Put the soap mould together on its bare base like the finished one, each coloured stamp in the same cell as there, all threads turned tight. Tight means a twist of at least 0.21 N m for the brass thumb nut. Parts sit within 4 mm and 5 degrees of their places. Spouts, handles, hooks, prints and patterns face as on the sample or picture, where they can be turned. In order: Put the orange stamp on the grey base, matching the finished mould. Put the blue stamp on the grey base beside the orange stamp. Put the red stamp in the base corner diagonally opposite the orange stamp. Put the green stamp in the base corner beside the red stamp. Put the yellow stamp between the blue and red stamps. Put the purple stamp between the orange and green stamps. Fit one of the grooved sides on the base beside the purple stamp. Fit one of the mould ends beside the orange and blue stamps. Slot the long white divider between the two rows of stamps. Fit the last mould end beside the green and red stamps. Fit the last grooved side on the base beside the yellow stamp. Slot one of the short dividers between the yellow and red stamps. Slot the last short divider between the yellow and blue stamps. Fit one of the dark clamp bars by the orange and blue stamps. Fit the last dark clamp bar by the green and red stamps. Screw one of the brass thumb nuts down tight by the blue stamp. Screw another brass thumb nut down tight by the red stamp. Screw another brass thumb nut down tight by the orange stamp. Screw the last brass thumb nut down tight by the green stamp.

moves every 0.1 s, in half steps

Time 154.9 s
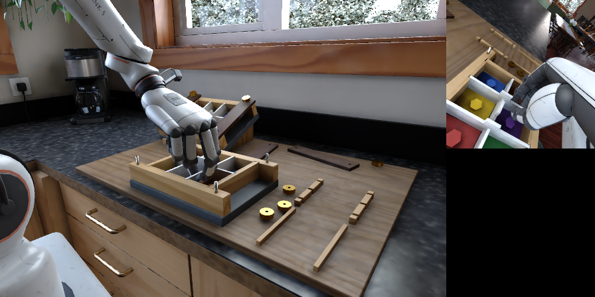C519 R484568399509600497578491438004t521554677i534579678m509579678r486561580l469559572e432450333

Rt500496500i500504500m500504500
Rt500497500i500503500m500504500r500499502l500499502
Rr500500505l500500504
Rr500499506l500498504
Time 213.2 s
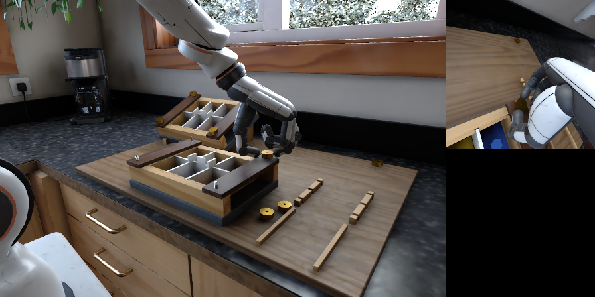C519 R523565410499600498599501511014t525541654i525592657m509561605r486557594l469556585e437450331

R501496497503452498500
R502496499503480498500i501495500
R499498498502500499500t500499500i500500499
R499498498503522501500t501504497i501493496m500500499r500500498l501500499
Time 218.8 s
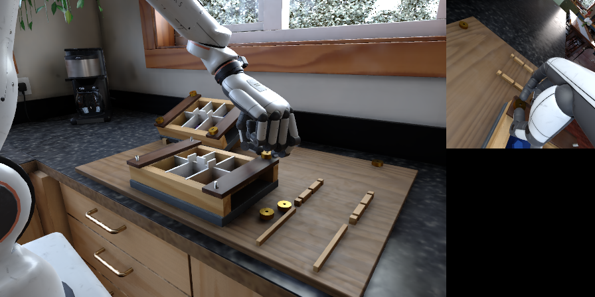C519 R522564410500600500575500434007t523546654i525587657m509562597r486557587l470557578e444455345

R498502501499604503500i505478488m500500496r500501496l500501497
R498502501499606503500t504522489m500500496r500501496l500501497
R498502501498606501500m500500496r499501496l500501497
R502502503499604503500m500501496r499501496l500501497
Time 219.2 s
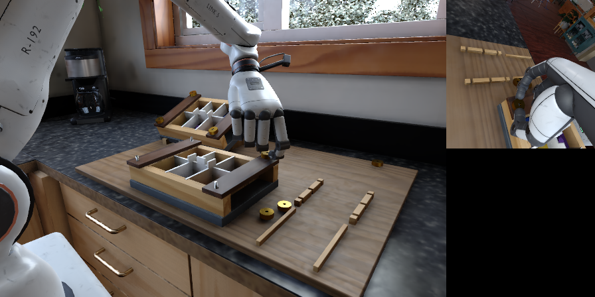C519 R521564411501600500507500400006t522547655i534586657m509562592r486558582l470559575e457465361

R504502502499606503500
R506502501501608502500t506522489i495479487m500502498r500502498l500501498
R504502500501606502500
R503502498502604503500
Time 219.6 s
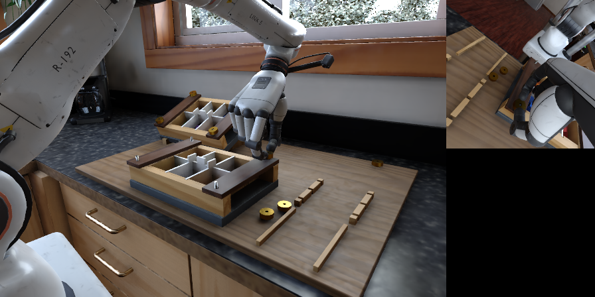C519 R522564411501600499433500425008t524546654i526587657m509564589r486560580l469560572e470475366

R502502499502604503500t506521489i503479488r499502499
R502502499503598501500
R502502499503584501500t502511495i501489495r500501500
R502502496504560502500t499500500i497499500r501499500
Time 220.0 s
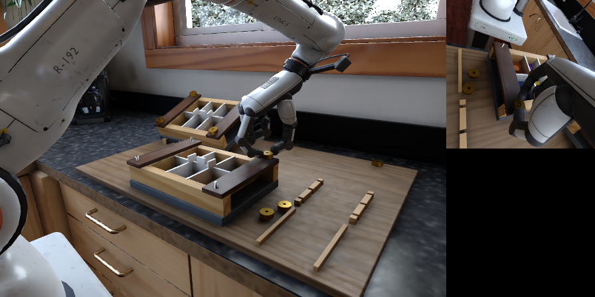C519 R522564412500600498402500482008t524546654i528586657m509564589r486561580l469560572e477476360

R501500494504536502500t500499500i497501500
R501500497503514501500t500498500i499502500r500499500
Rt501498500i499503500
R499500498t501497500i499503500
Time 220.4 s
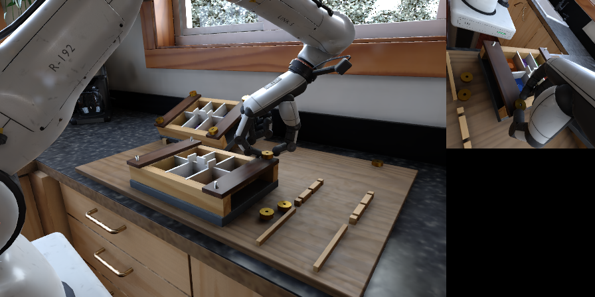C519 R523565412499600499400499493012t524543654i525589657m509564589r486560580l469560572e477474358

Rt500496500i499504500
R499498498502494499500m500499502r500500502l500499501
R499498498500478500500t500499501m500499507r500498506l501498505
R496498498500456500500i500500499m500499508r500499505l500498504
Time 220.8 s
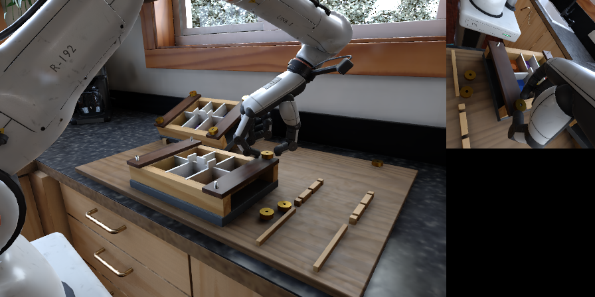C519 R523564412499600500402499481016t524540655i525593657m509563594r486558583l469558575e477475358

R496500498500428500500t500501500m500500509r500498509l501498507
R496500498500410500500i500499500m499500508l500499505
R497500499497400499500m499499507r499499506l500500504
R496500498496398498500l500500502
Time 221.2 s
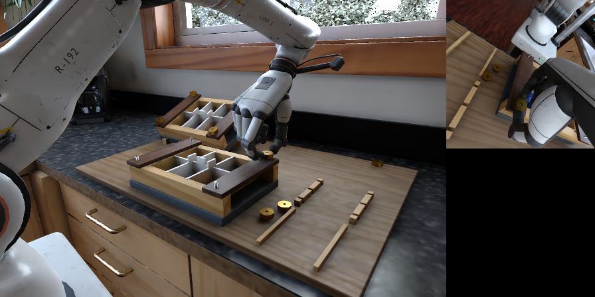C519 R522565412499600501434500425015t524541654i525592657m509562604r486557591l469557581e473476365

R495498496496392498500r500500503l500500502
R497498495497394499500m500500501
R500498496497394499500l501500502
R500498496498396497500l501499501
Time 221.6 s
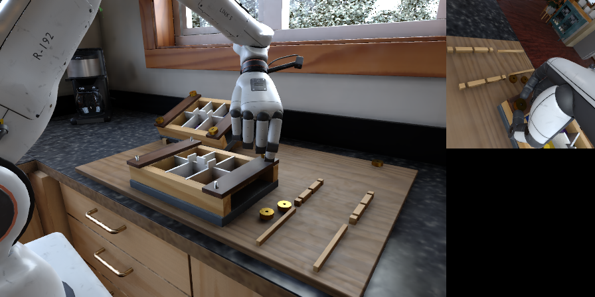C519 R522565411499600500508500400014t524541654i525592657m509561605r486557594l469557583e461468364

R500496496498396497500l501499501
R500496496499394498500l501499501
R501496494501396497500
R501496494501396497500l500500501
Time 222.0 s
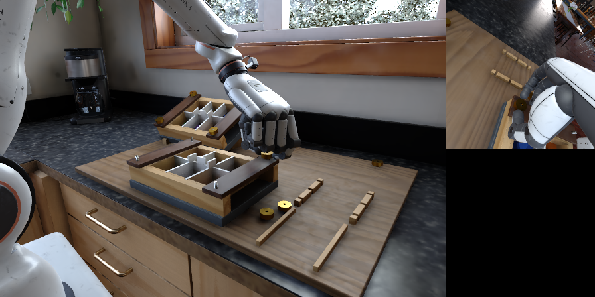C519 R522565410499600499576501435014t524541654i525592657m509561605r486557594l470556584e447457350

R500496496502398499500
R501498497502398499500
R501498497502404499500
R501498497503410498500t500501500i500498499
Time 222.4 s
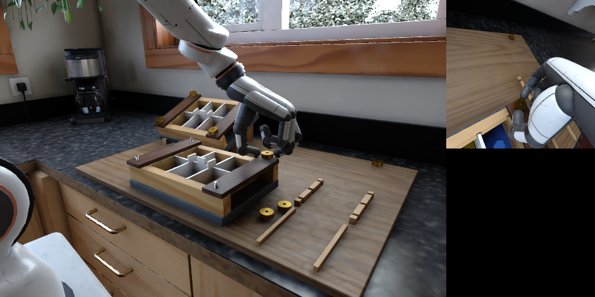C519 R523565410498600498600502504014t524541654i525592657m509561605r486557594l470556585e438451333

R501496497503434498500t500505500i500495500
R501494497503466498500
R501496497503492498500i500495500
R499498498502510499500t500499500i500497499
